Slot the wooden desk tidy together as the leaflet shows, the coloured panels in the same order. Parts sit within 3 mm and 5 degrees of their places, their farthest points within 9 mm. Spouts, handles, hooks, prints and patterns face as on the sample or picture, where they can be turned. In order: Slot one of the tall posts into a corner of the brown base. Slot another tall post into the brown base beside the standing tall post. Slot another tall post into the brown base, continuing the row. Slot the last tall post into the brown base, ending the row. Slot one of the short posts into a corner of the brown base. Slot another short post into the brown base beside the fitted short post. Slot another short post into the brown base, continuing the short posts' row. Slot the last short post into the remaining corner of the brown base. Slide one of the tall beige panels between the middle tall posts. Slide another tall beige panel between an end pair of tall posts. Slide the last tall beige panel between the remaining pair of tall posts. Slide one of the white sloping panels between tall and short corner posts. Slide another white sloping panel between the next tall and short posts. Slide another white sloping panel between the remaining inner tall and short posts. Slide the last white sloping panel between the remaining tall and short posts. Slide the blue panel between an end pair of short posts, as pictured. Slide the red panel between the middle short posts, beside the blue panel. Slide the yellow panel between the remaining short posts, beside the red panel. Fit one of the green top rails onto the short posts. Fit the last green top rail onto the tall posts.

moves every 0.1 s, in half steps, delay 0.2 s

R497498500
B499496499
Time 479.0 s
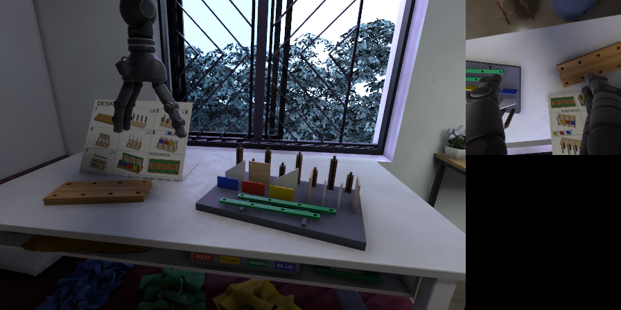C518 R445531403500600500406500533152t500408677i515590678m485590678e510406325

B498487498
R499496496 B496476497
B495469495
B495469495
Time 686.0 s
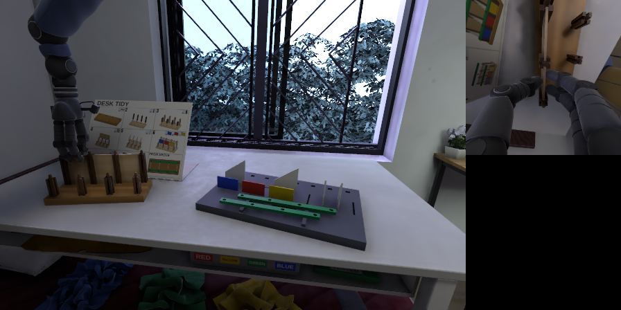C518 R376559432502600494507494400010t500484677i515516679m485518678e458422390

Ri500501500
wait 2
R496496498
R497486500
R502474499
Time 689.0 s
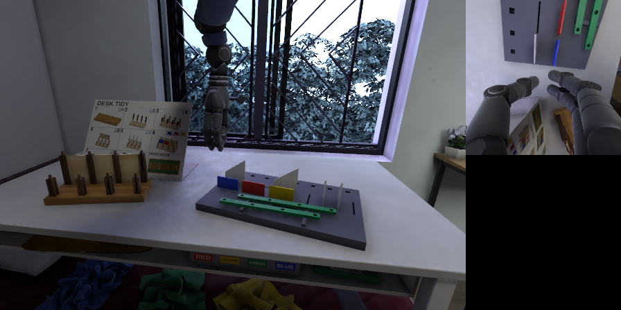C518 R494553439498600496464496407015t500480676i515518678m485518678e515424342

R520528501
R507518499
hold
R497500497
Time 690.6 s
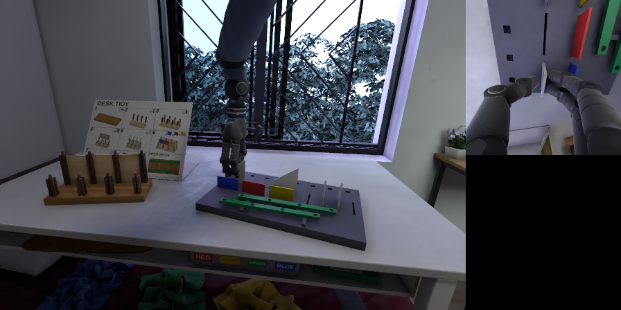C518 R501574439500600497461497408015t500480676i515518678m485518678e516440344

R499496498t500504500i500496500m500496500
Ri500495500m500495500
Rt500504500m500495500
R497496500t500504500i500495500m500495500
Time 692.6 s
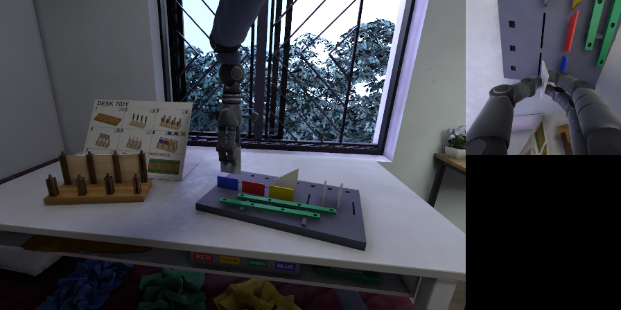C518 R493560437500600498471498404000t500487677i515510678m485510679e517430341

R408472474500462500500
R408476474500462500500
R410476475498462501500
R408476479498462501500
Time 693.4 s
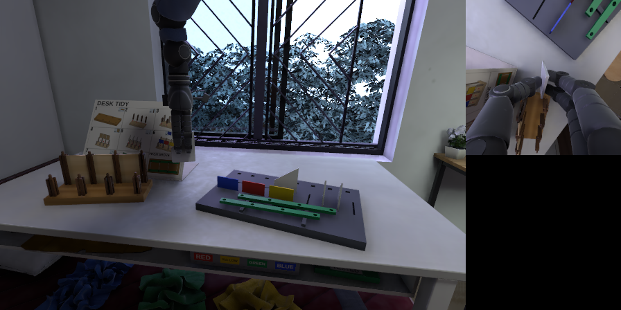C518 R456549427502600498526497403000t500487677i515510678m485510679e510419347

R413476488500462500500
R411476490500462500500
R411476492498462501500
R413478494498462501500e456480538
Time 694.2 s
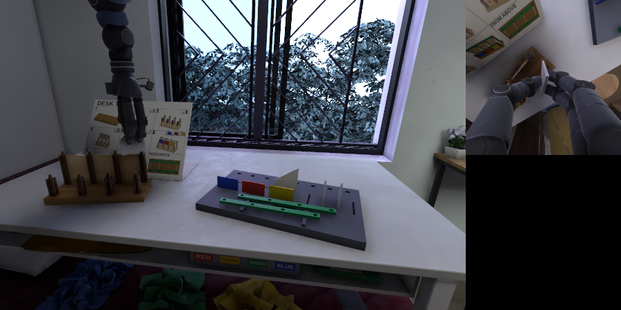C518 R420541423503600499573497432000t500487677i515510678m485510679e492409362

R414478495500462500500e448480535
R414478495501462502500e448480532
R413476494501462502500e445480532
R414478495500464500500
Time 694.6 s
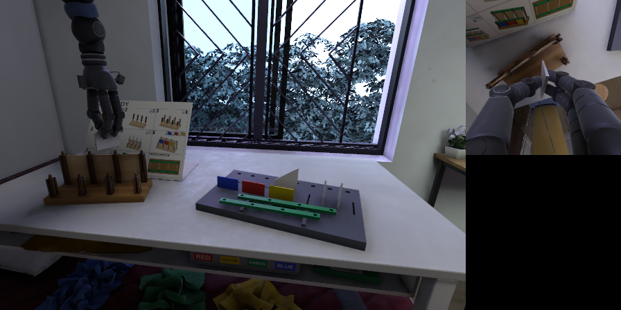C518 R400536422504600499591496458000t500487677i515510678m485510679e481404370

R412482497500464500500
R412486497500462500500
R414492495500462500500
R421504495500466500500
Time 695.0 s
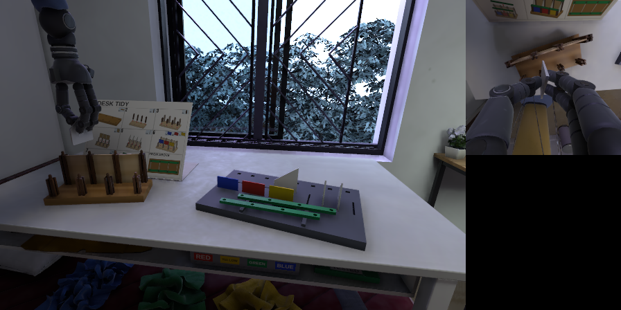C518 R385533422504600500598496481000t500487677i515510678m485510679e467401377

R429516495500470503500e453508528
R446530496500476503500
R466536498500484500500
R483532499
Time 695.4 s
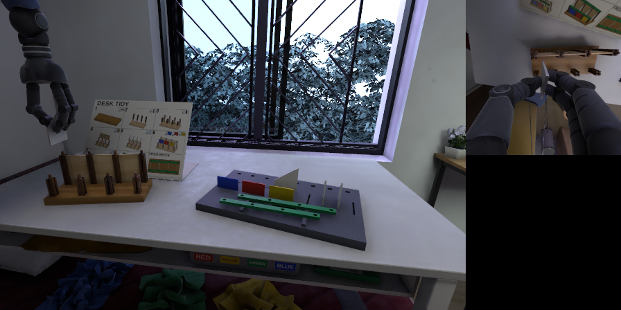C518 R369535421503600501600497505000t500487677i515510678m485510679e456401384

R492520499
R497508497501500502500
hold
hold
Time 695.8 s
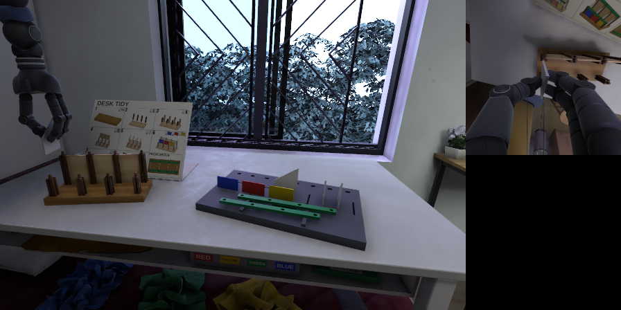C518 R366541421504600501599496510000t500487677i515510678m485510679e453405386

R497498500
hold
hold
hold
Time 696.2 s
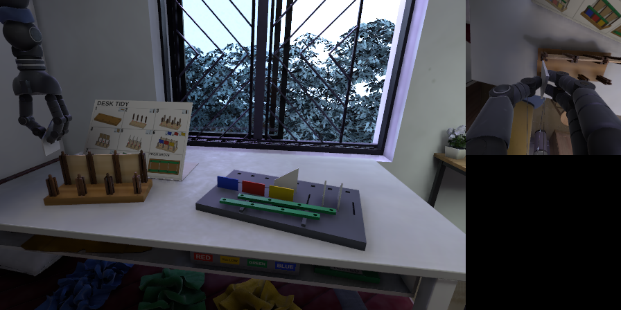C518 R366541421503600501599497510000t500487677i515510678m485510679e454405386

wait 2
R499502498500500497500
R499508498499498496500
R499512498499498496500
R499514498499498496500
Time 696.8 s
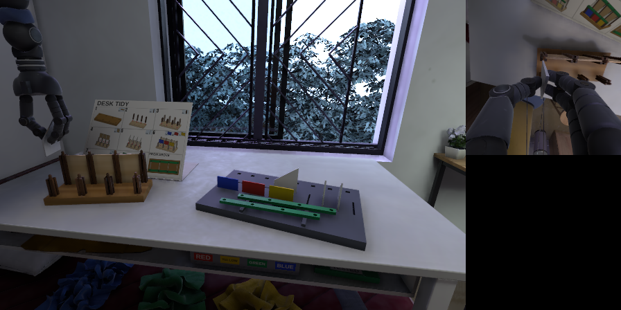C518 R366542421504600501599495510000t500487677i515510678m485510679e453405387

R499514498
R499512498
R499506498
hold
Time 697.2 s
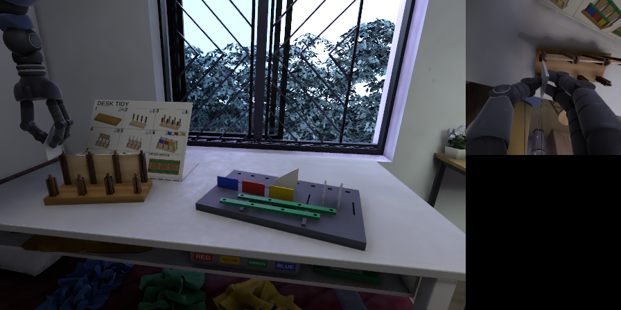C518 R367545421506600500599494511000t500487677i515510678m485510679e451407388

hold
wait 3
R497500497
R497502497
R497504497
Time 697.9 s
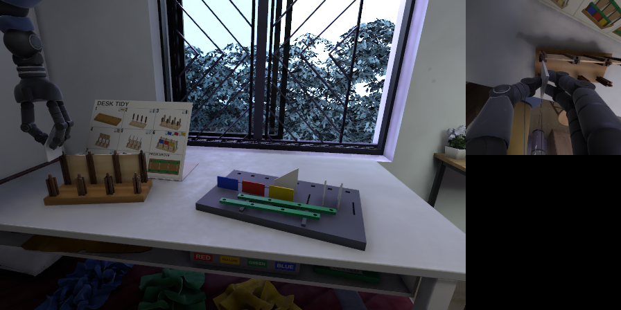C518 R367546421506600500599494511000t500487677i515510678m485510679e451407388

R499504498
R499506498
R497508500
R496508498
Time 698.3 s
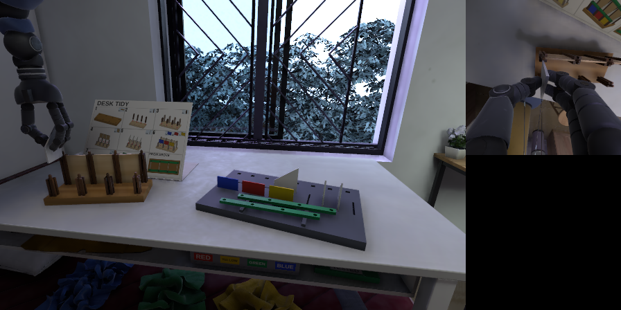C518 R367547421506600500599494511000t500487677i515510678m485510679e451408389

R496504498
hold
R499498498
hold
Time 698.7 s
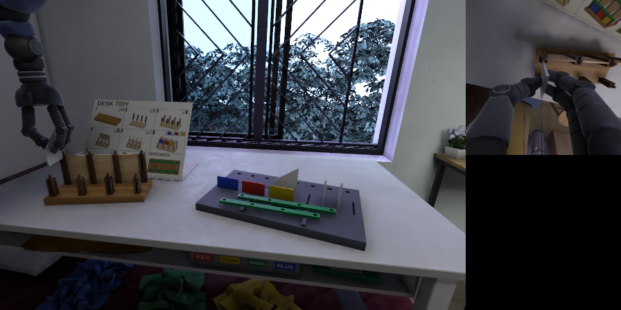C518 R367549421506600500599494511000t500487677i515510678m485510679e450409389

hold
R497506500
R497516500i500497499m500495497
R497526500
R497528500
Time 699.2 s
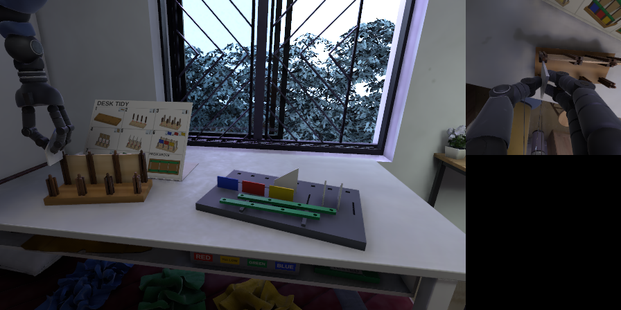C518 R367550421506600500599494511000t500487677i515510678m485510679e450411390

R497526500
R496522498
R496516498
R499510498
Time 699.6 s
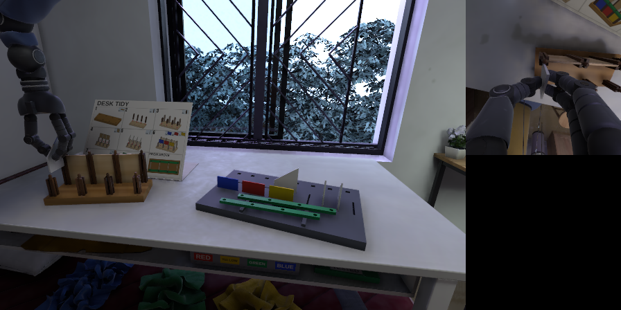C518 R367556421506600500599494511000t500487677i515510678m485509678e450415391

R499508498
R497508497
R496508498
R497508500
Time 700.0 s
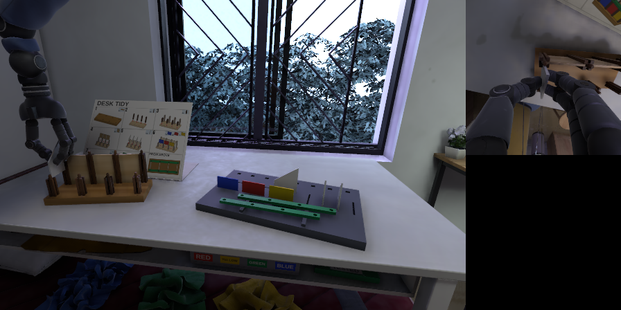C518 R367559421506600500599494511000t500487677i515510678m485509678e450417392

hold
hold
hold
R497506497
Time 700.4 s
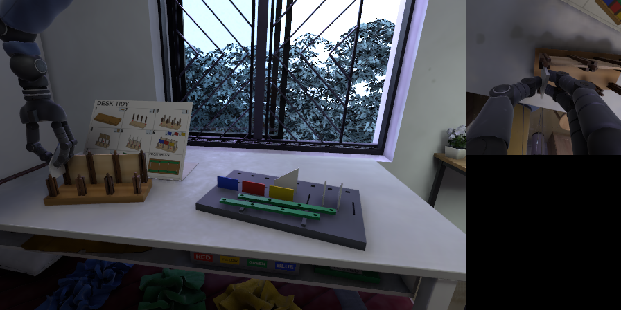C518 R367560421506600500599494511000t500487677i515510678m485509678e450418392

R497518497
R496532498e494522508
R497540500
R499538498
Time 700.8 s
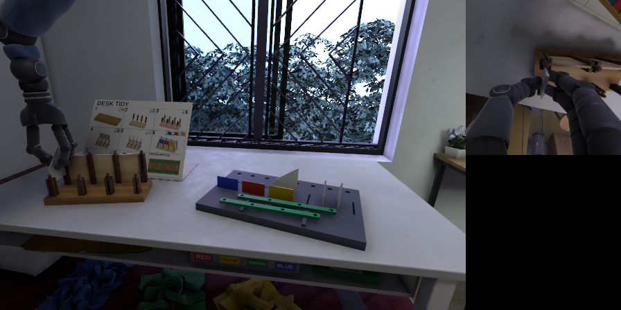C518 R367565421506600500599494511000t500487677i515510678m485510678e449420393

R499530498
R499520498
R499512498
R499506498
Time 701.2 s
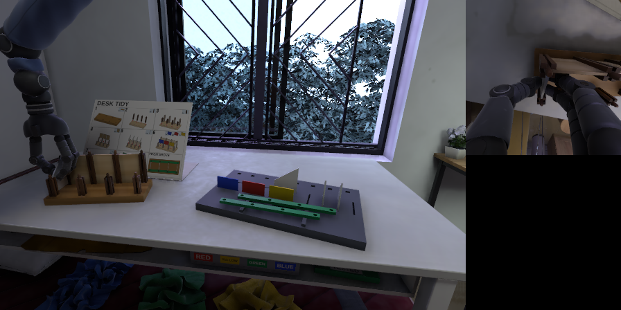C518 R367571421506600500599494511000t500487677i515510678m485510678e448425394

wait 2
R497500500t500503499i500498499m500498499
Rt500500501i500499500m500500501
Rt500498500i500502500m500501500
R499498498t500497500i500503500m500503500
Rt500496499i500504500m500504499
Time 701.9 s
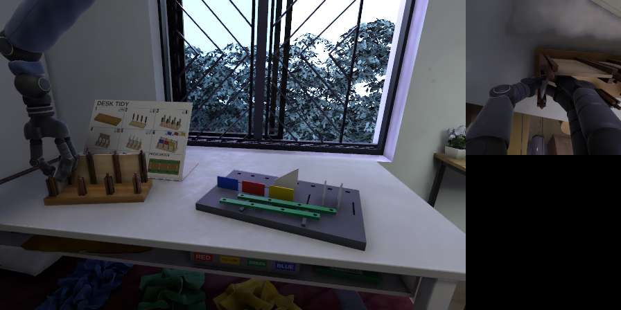C518 R367572421506600500599494511003t500486677i515512679m485511678e448426395

Rt500494500i500507500m500507500
Rt500496500i500505500
hold
hold
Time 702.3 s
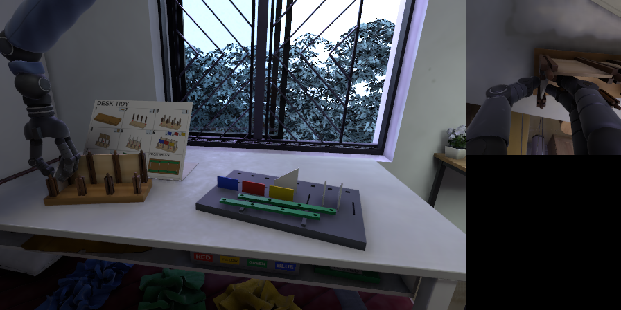C518 R367572421506600500599494511013t500481677i515517678m485516678e448426395

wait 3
R499492498
R499482498
R499464498500502500500
R504442499
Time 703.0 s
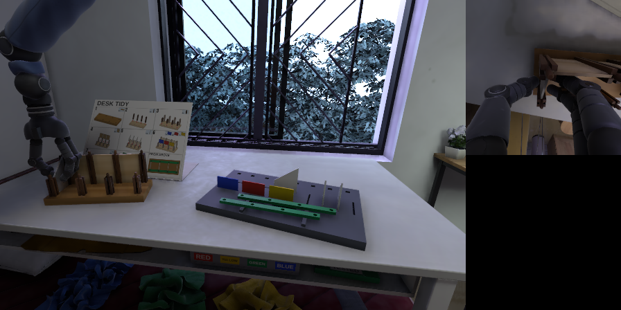C518 R367570421506600500599494511015t500481677i515518679m485518678e448425394

R518422500500508500500
R537412500500514500500e542440466
R559418501500520500500
R581432501500528500500
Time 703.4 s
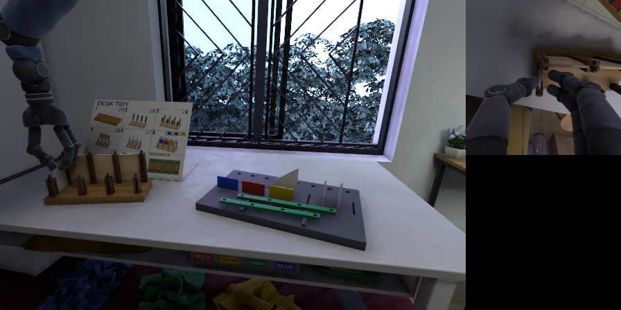C518 R371556421506600501600494506015t500481677i515518679m485518678e454414389

R598458500497534500500
R608480502499538498500
R608496499499538498500e580504452
R605502499500538500500e580510449
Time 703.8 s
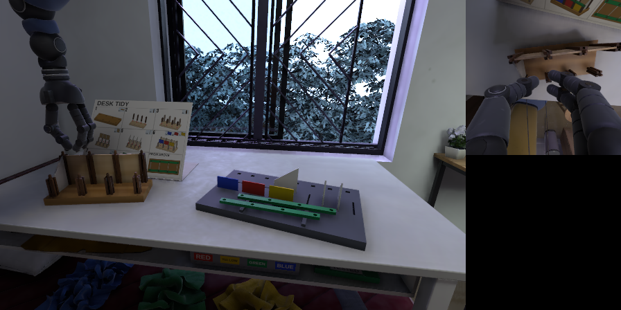C518 R391546421506600499598494482015t500481677i515518679m485518678e471409378

R605504499500538500500e577514449
R608506499500538500500e573516447
R608506502500538500500
R608504502500538500500
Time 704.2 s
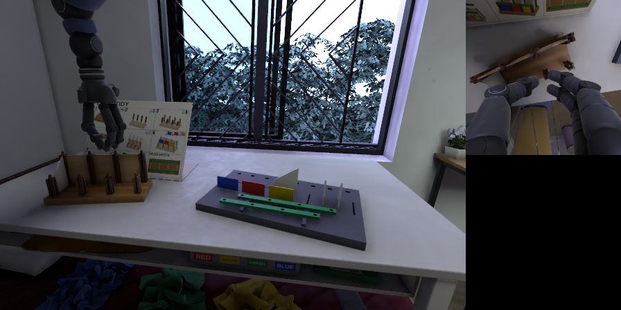C518 R411547421504600498591495459015t500481677i515518679m485518678e488411367

R609504500500538497500
R606506497500536497500
R605506499502536499500e552514447
R608504499500538500500
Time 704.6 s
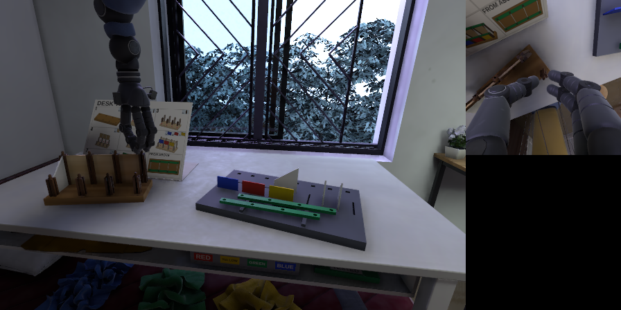C518 R437549422503600497574495433015t500481677i515518679m485518678e502414355

R609502500502538499500
R608504499502538499500
R608506499500538497500
R606506500499538498500e533516458
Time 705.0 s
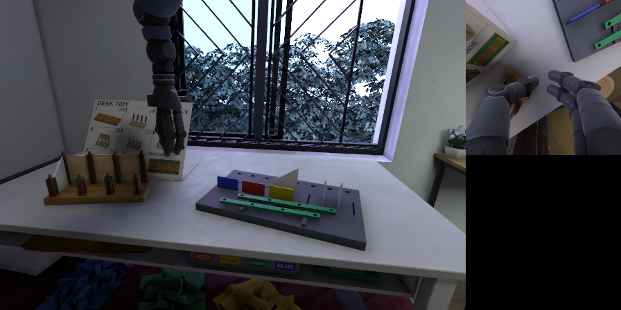C518 R461550422502600497553496415015t500481677i515518679m485518678e513417342

R606504500502538499500e530514458
R608502499502538499500
R608502499502538499500
R608504499500536497500
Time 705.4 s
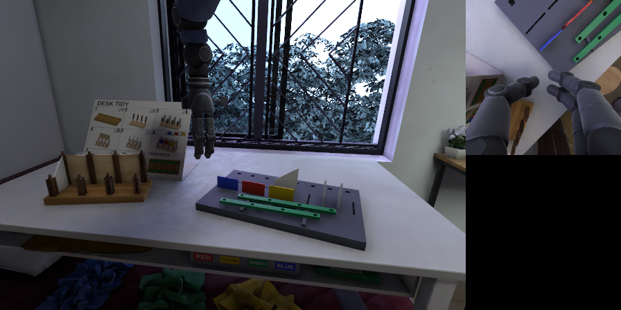C518 R481552422501600496530496405015t500481677i515518679m485518678e520421333

R608504499500538497500e519518473
R605504499502538499500e516518478
R606504500502538499500e514522483
R606506500500536497500e511524488
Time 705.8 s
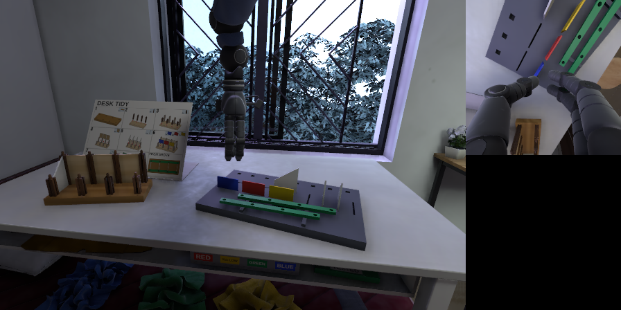C518 R504553423500600496503496400015t500481677i515518679m485518678e524424326

R601506500500536497500e506522498
R592508499500534497500
R578510498500528497500
R562514499502522499500
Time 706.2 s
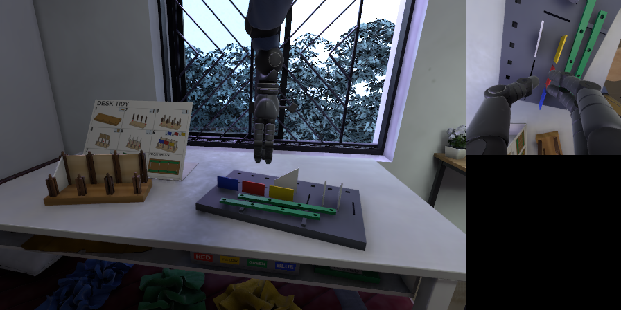C518 R529555423499600496474496404015t500481677i515518679m485518678e526428324

R541514499503514497500
R523512499502508496500
R507506499500504497500
hold
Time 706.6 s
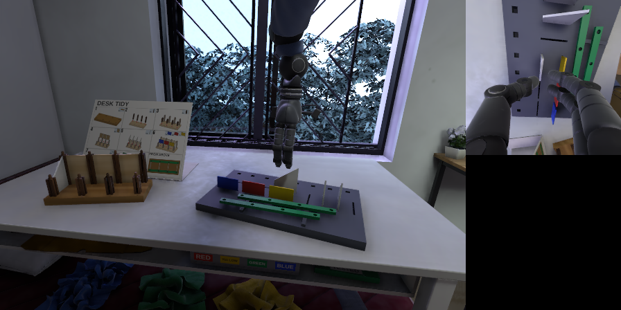C518 R539558423499600497463497407015t500481677i515518679m485518678e527432324

hold
hold
hold
R497506500
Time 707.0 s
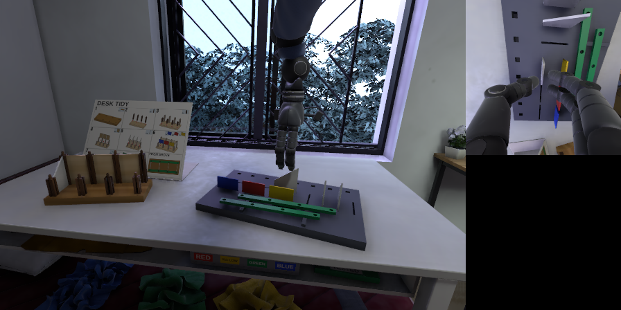C518 R540559423499600497462497408015t500481677i515518679m485518678e527432324

R496518501
R494536500
R496546498e499544514
R497550497e502556509
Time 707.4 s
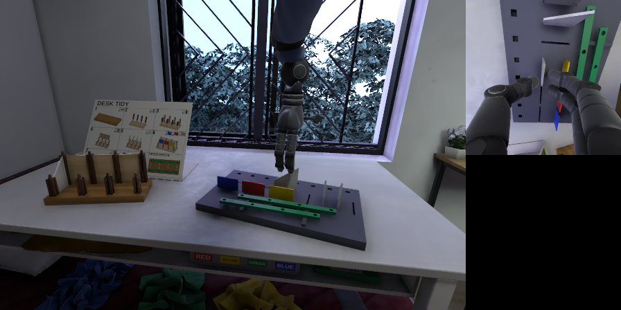C518 R539565423499600497462497408015t500481677i515518679m485518678e527434325

R500546497
R500532497
R496516498
R496504498
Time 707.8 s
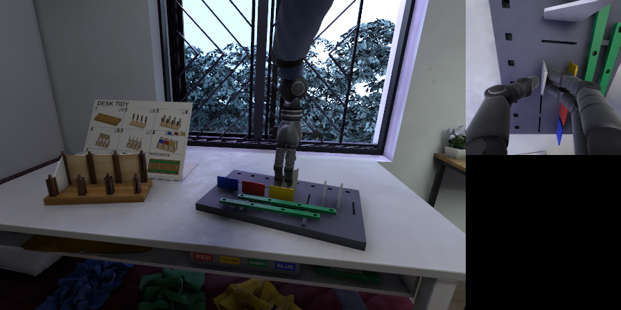C518 R540574423499600497462497408015t500481677i515518679m485518678e527442326

hold
hold
Rt500505500i500495500m500495500
Ri500494500
Rt500506500i500494500m500494500
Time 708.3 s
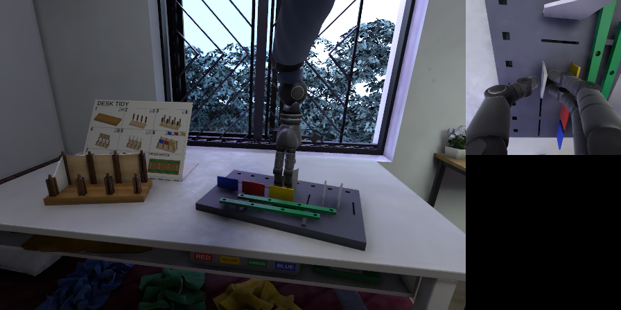C518 R539575423499600497462497408015t500481677i515518679m485518678e527443326

Rt500506500i500494500m500494500
Rt500505500i500494500m500494500
Rt500501499i500498499m500499499
Rt500503498i500497498m500497498
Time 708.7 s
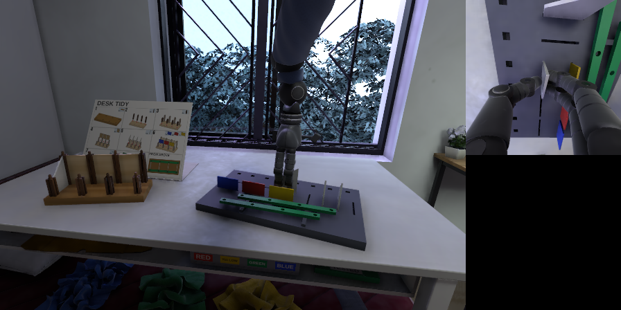C518 R540575423499600497462497408002t500487677i515511679m485512679e527443326

Rt500505497i500496498m500497498
R497494500
R497486500t500505498
R497474500t500505498
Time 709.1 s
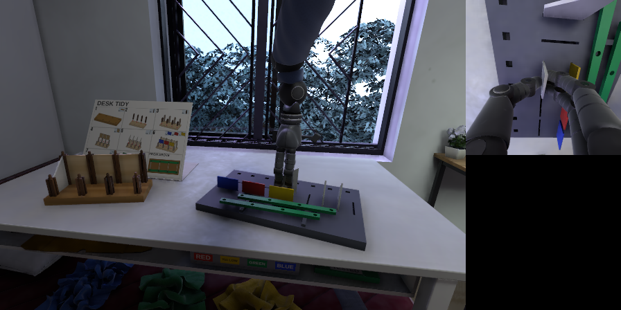C518 R540575423499600497462497408001t500488676i515510678m485511678e527443326

R496460498i500496498
R490448498500498500500
R469440498500490500500
R445436500500480500500
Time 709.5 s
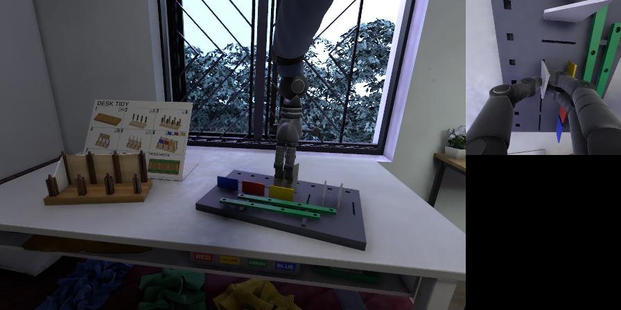C518 R538566423499600497463497407000t500488676i515510678m485511678e528440324

R422444499498470501500
R408454501498464501500e489466512
R399468500498462501500
R399472500500462500500
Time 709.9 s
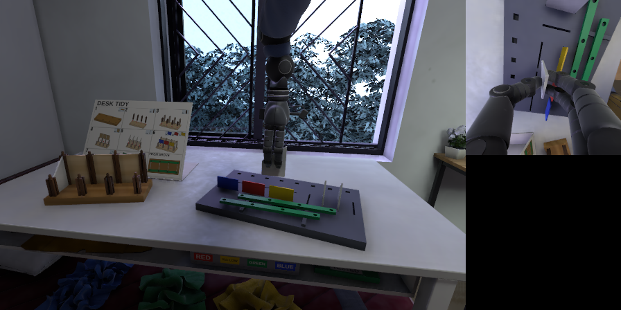C518 R522556423500600497484497401000t500488676i515510678m485511678e527432323

R399478500500462500500
R402478500498462501500
R401482499498464501500
R398480499498462501500e481482530
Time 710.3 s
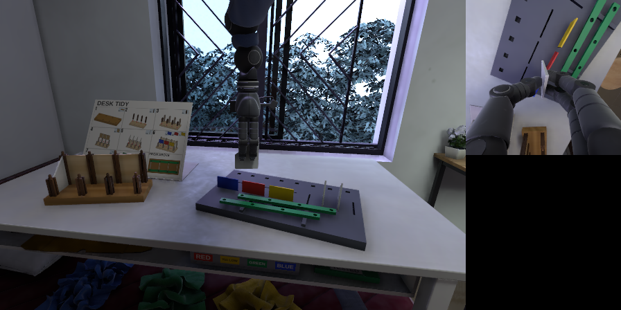C518 R504552423501600497509497400000t500488676i515510678m485511678e525427326

R401480499498462501500e479480531
R402478500498464501500e478482532
R401482499498464501500e478484532
R401480499501462502500
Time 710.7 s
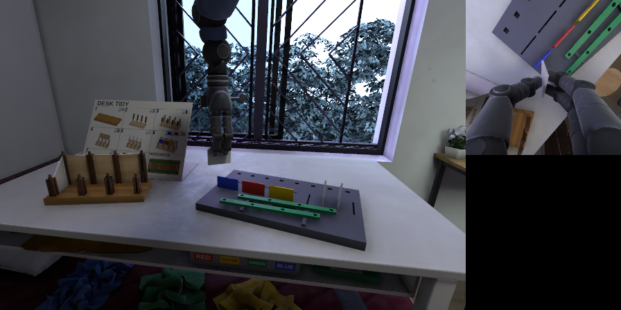C518 R483549423502600497535497407000t500488676i515510678m485511678e521422332

R399480500501462502500
R401480499498464501500
R399480500498462501500
R401480502500462500500e464484544
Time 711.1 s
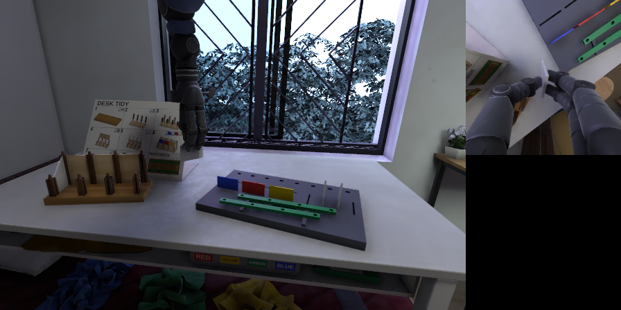C518 R460545423503600498562496422000t500488676i515510678m485511678e515419340

R399480500500462500500e460480545
R398478499498462501500e457478545
R400480497498462501500e457484545
R401480499501464502500e456484544
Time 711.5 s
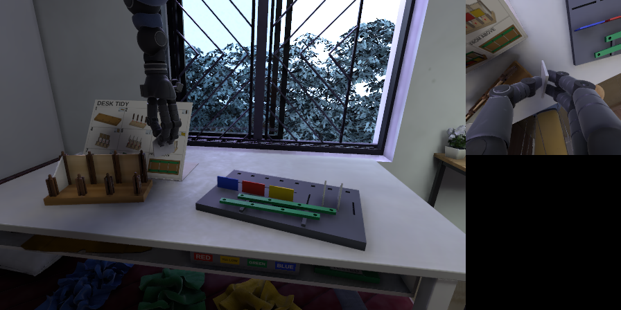C518 R442542423503600498580496440000t500488676i515510678m485511678e506414350

R402482500501464502500
R402480500500462500500
R401480499500462500500
R401482499498464501500
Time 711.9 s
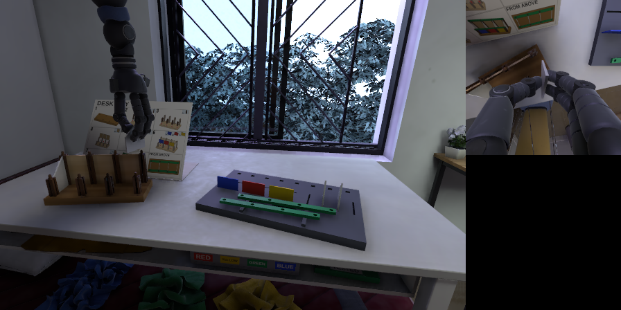C518 R422538423504600500593496463000t500488676i515510678m485511678e495409360

R400484497498464501500
R401488499500462500500e439486545
R408496498501464502500e440490541
R416504498501470502500
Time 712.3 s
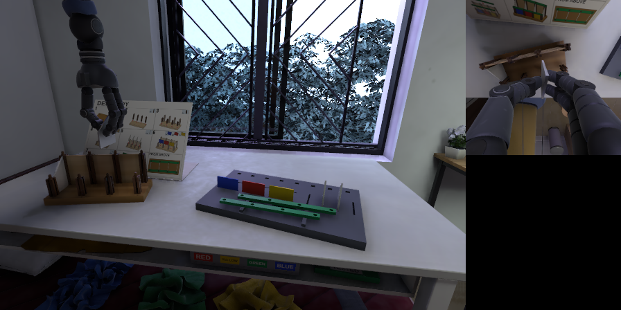C518 R399536423504600500600496493000t500488676i515510678m485511678e482406370

R436516497500478500500
R453522498500482500500
R473522500
R489516499501496502500
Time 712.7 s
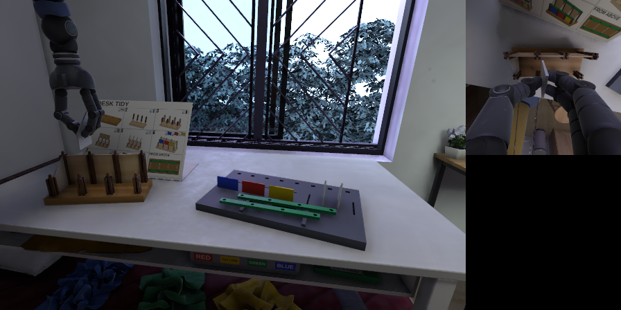C518 R387539423504600501599496509000t500488676i515510678m485511678e472407377

R496508498
hold
hold
hold
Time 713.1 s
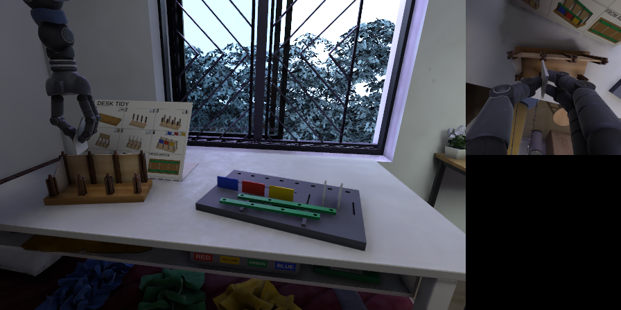C518 R386541423503600501599496510000t500488676i515510678m485511678e471409378

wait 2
R497502497499502498500
R497504497
R496508498499504496500
R496508498499504496500
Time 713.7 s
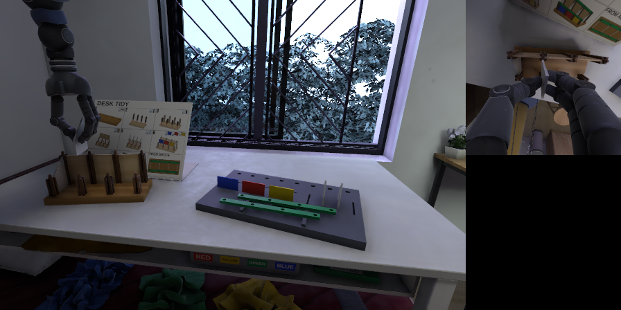C518 R386542423504600501600496509000t500488676i515510678m485511678e471409379

R496510498499502496500
R497512497
R497510497
R499508498
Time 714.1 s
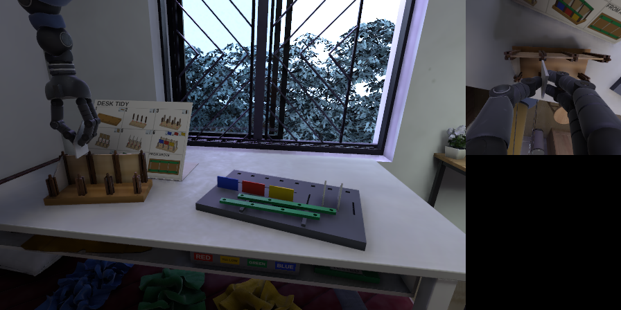C518 R386545422507600500600493507000t500488676i515510678m485511678e468410381

hold
hold
hold
hold
